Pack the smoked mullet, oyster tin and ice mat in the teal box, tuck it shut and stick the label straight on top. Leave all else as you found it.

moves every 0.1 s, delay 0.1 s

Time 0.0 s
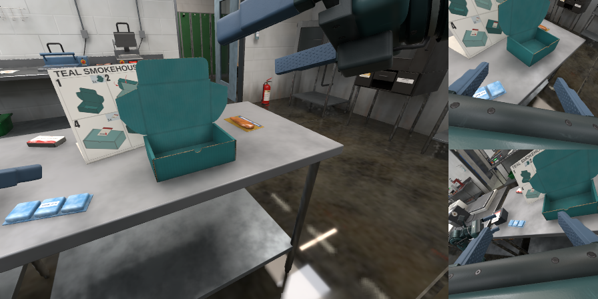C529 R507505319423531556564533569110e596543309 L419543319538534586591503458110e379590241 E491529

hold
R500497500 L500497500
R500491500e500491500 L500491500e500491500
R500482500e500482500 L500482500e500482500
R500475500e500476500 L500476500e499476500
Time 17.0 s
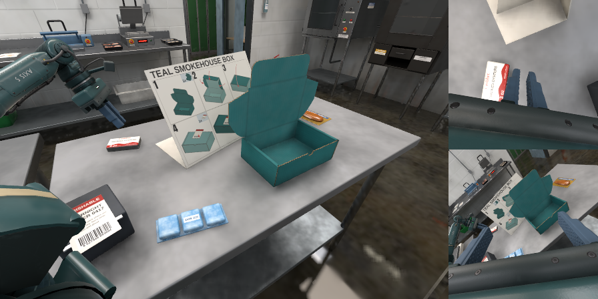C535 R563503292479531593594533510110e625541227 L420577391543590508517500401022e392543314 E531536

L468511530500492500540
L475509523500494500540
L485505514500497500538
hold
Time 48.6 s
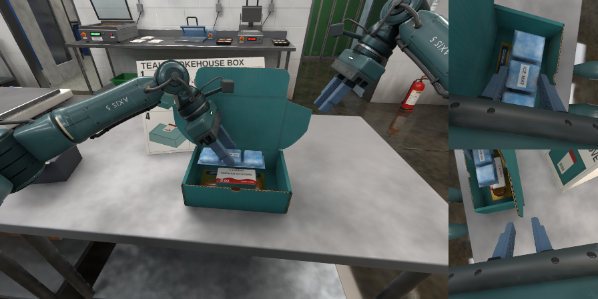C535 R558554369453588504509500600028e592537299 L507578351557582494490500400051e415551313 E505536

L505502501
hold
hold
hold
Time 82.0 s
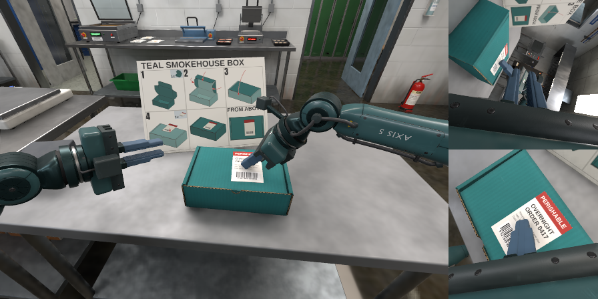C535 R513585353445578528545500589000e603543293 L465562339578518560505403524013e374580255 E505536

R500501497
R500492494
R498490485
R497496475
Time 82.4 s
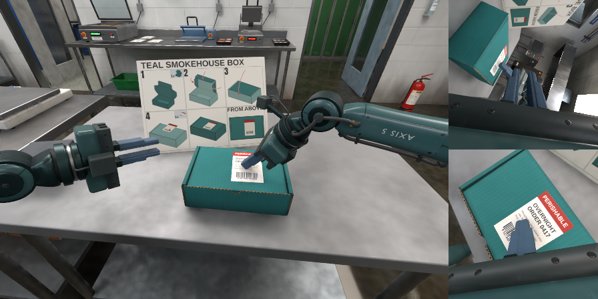C535 R512582350445579527545500589000e604542292 L464562338578518560504403524013e374580255 E505536

R498507475
R499514486
R499513496e500502500
hold
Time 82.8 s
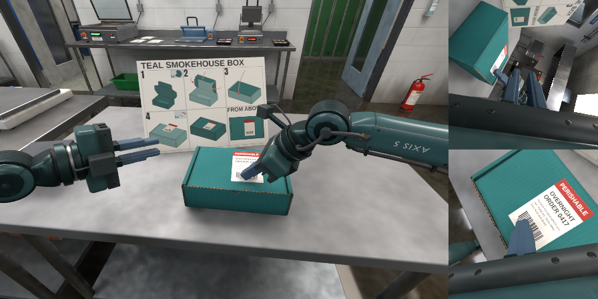C535 R512585344445578528545500589000e606543290 L465562338578518560504403524013e374580255 E505536

hold
hold
hold
R499505500 L500500501500500500540
R499496500 L500500501500500500540
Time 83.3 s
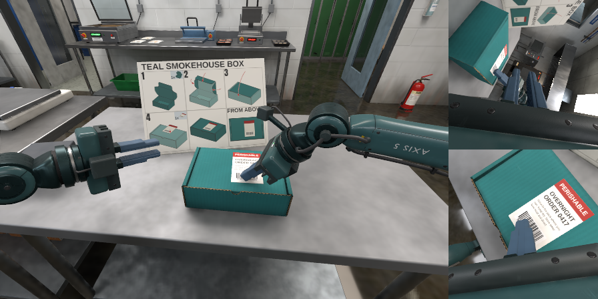C535 R512586344445578528545500589000e606543290 L465563339578518560504403524014e374580255 E505536

R502485499499501499540 L500500501500500500540
R514473496500504500540 L500500500500500500537
R530468493500508499540
R542470491499512499540
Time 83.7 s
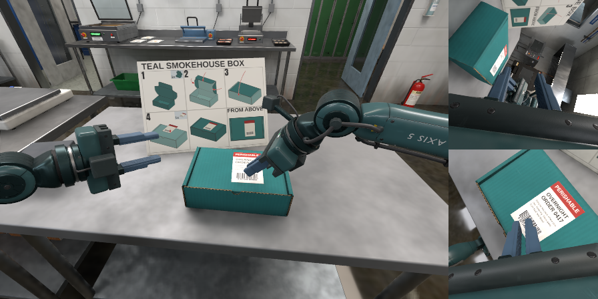C535 R518577342447579531550500587018e610539286 L465563339578518560504403524050e375580254 E505536

R546475489499514499540
R548478488499514499534
R548477488499514498500
R547477489499514498500e520490464
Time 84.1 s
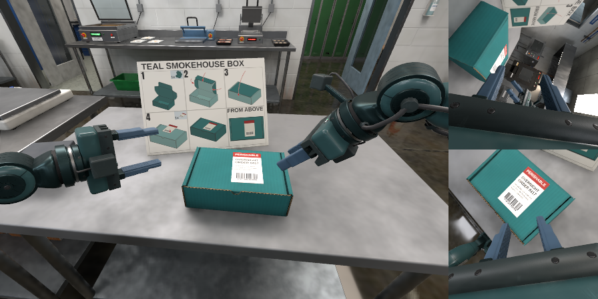C535 R537566337455580540567500575054e621535272 L465563339578518560504403524060e374580254 E505536

R546479489499513499500
R538483491499511499500
R527487494499508499500
R513493497
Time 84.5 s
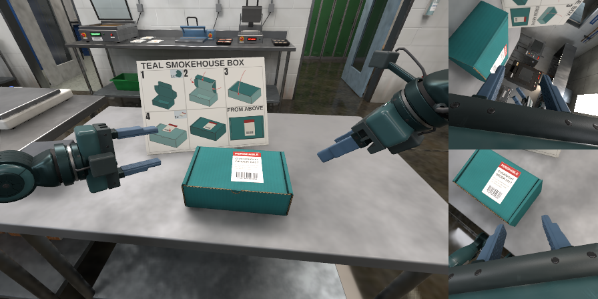C535 R553558333463581546578500563061e627533259 L465562339578518560504403524060e374580255 E505536

R505498499
hold
hold
hold
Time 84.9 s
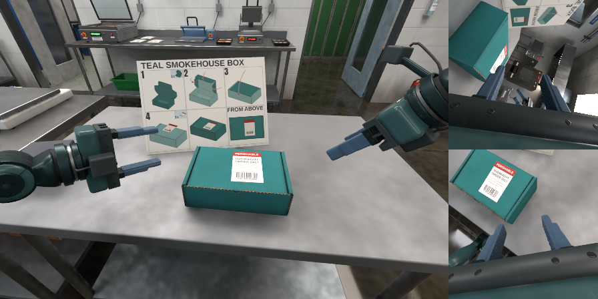C535 R554557332463581546578500562061e628533259 L465562339578518560504403524060e374580255 E505536

hold
hold
hold
hold
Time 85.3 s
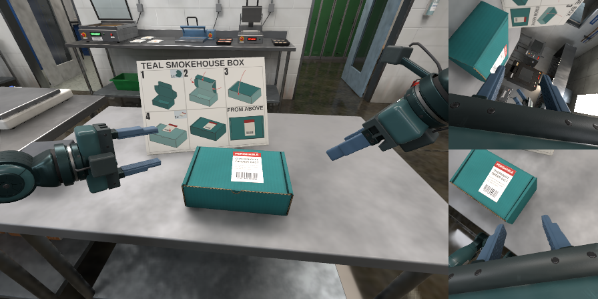C535 R554557332463581546578500562061e628533259 L465562339578518560504403524060e374580255 E505536

hold
hold
hold
hold
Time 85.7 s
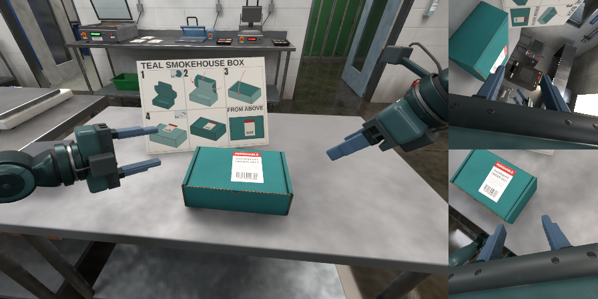C535 R554557332463581546578500562061e628533259 L465562339578518560504403524060e374580255 E505536

done
